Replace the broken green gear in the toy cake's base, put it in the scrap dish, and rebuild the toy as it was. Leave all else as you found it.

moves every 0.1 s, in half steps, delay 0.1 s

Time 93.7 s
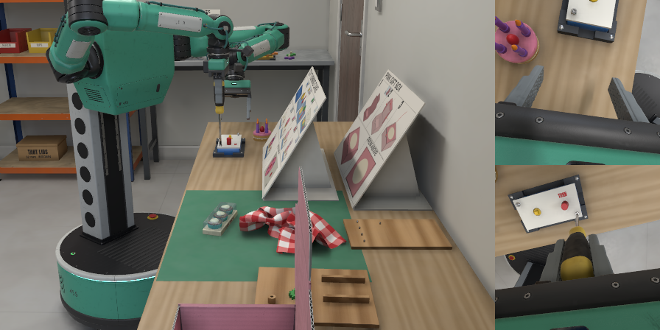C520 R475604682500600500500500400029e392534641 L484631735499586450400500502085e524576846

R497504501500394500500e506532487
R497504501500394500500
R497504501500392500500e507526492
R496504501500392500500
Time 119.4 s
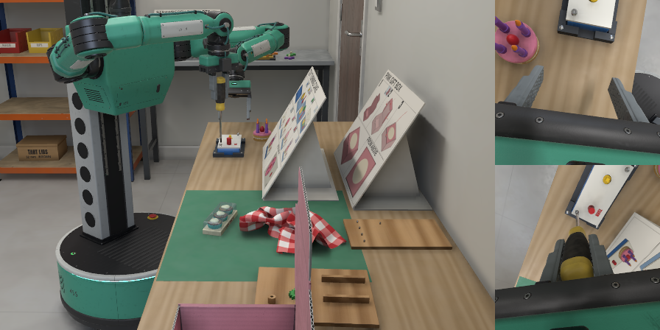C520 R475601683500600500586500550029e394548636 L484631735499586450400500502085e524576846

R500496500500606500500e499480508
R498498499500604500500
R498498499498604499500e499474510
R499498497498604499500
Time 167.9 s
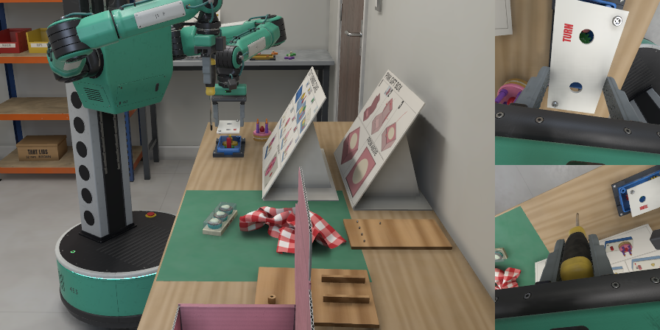C520 R469583651500600500524500597029e381549635 L481627701500600500400500502069e515563787

hold
hold
hold
hold
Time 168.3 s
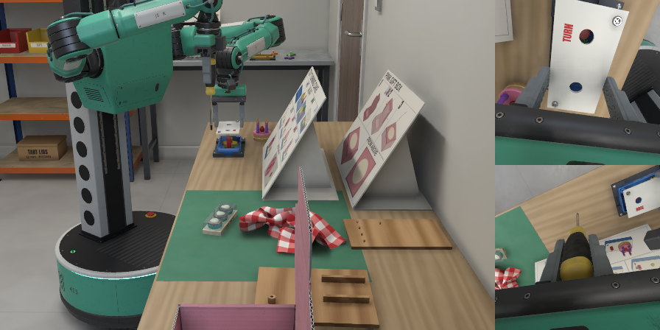C520 R469582651500600500524500597029e381549635 L481627700501600500400501502069e515564786

L501498503
hold
hold
hold
L499514504e501508498
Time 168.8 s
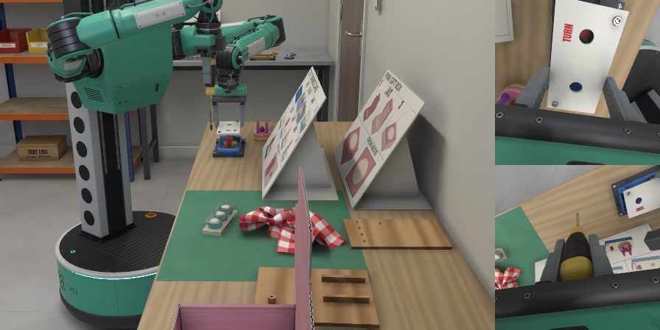C520 R469582651500600500524500597029e381549635 L481627700501600500400501502069e515564786

L500530506499500502500e502512501
L500536506e503520499
L499530504
L497524503
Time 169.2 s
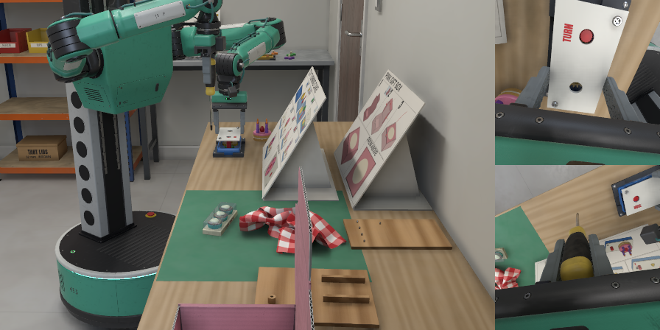C520 R469582651500600500524500597029e381549635 L481633700500600500400500502069e515566786

L499520502
L499516502
L499514502
hold
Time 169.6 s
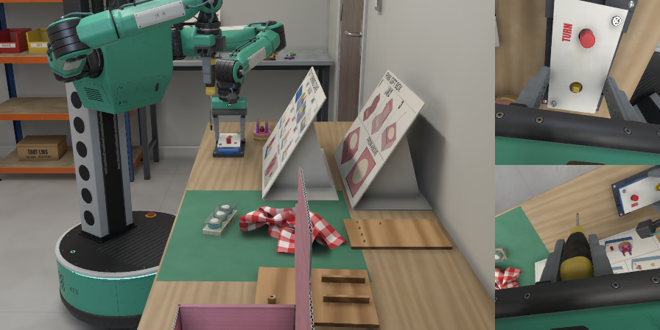C520 R469582651500600500524500597029e381549635 L481638700500600500400500502069e516569786

hold
L499500502
hold
hold
L499500502500500500517
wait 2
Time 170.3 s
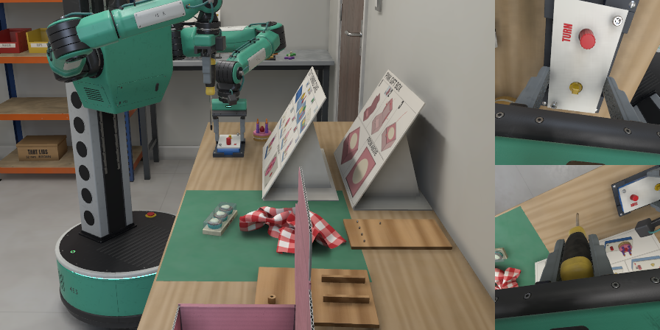C520 R469582651500600500524500597029e381549635 L481639700500600500400500502075e516569786

hold
L499480508
L499452516
L501440536489498501500
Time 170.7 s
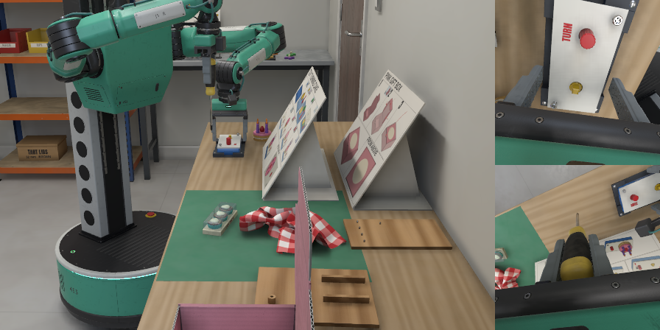C520 R469583651500600500524500597029e381549635 L481638701500600500400500502086e516569786

L505454563477500501500e529478596
L509476581468500500500
L508494585464500501500
R503500518500494500500 L507504582461500502500
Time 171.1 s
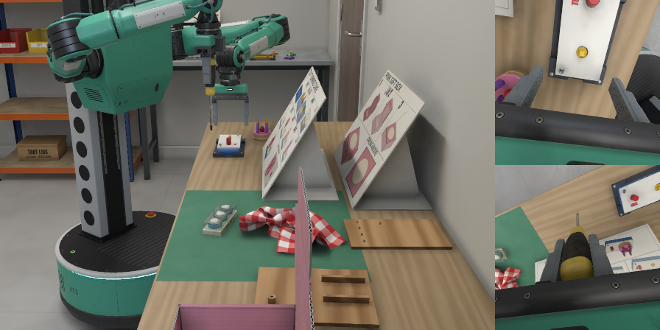C520 R469583651500600500524500597029e381549635 L482629712500599485400500502086e521564804

R505504544500482500500 L507508582460500501500
R510506573500470500500 L505506575464500501500
R512508592500460500500e537498514 L504506564472502501500
R514514599500458500500e544498519 L503502543480500502500
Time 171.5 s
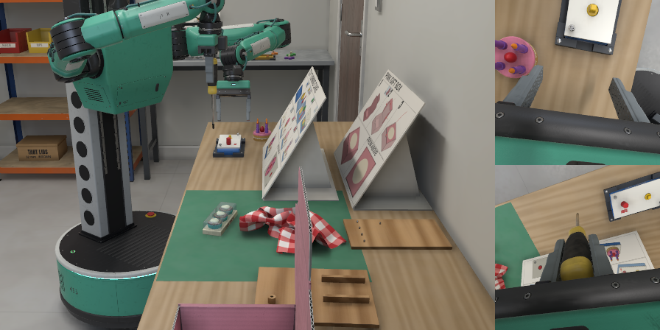C520 R471583660500600500512500599029e384550636 L484630729500591458400500502086e524572836

R513516595500460500500e546502519 L501500517491500501500
R508524577502466501500e539510515 L497500501
R505532550502478501500
R502540526500488500500
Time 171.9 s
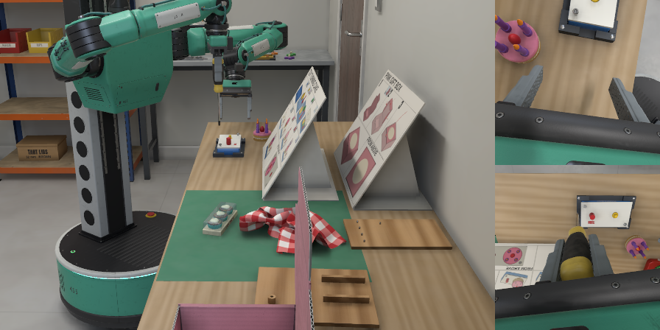C520 R474587679500600499482501598029e392550639 L485630735499586449400500502086e522575847

R499542510
R497542503
R497542501
R498532499
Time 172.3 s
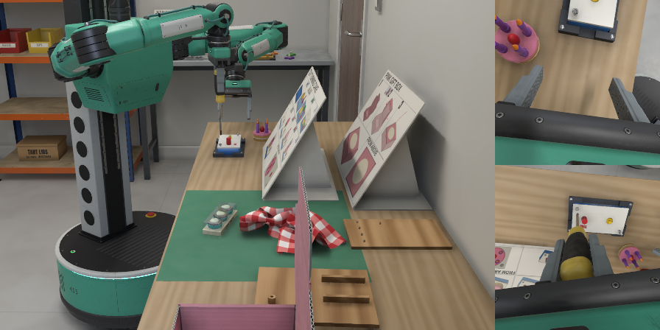C520 R474597683500600499477501597029e394555639 L485631735499586450400500502086e522575847

R498514499
Re500500500
hold
hold
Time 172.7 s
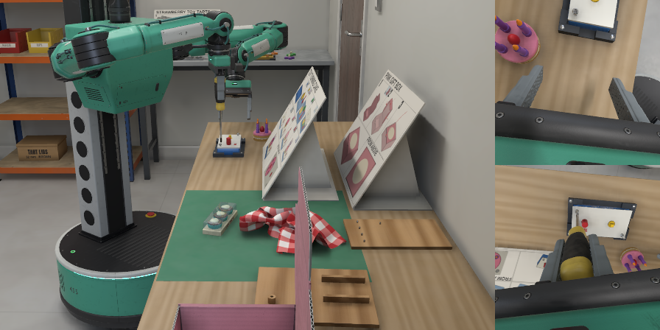C520 R474601683500600499477501597029e394557638 L485631735499587450400500502086e522575847

hold
R498498499
R497498497
L496498499
hold
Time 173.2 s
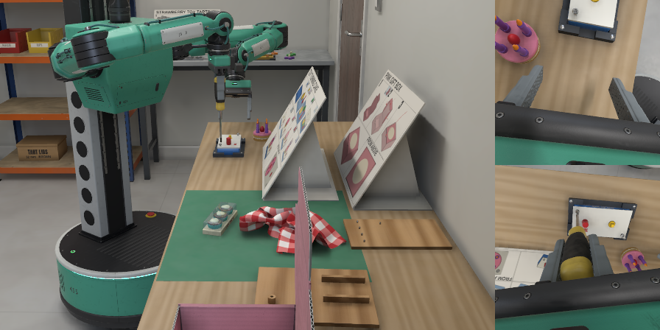C520 R474601683500600499477501597029e394557638 L485631735499587450400500502086e522575847

hold
hold
R496500501
R496502501
R496508501
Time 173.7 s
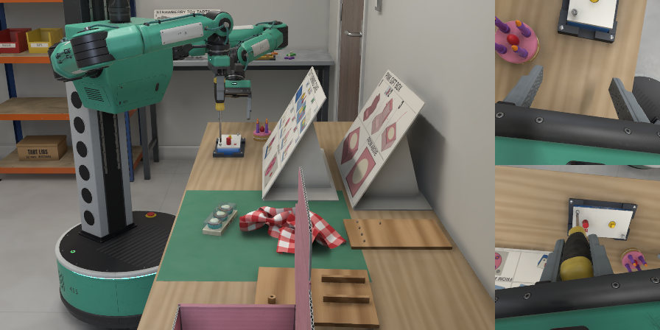C520 R474602683500600499477501597029e394557638 L484631735499587450400500502086e522575847

R497514501
R497510501
hold
R498506499
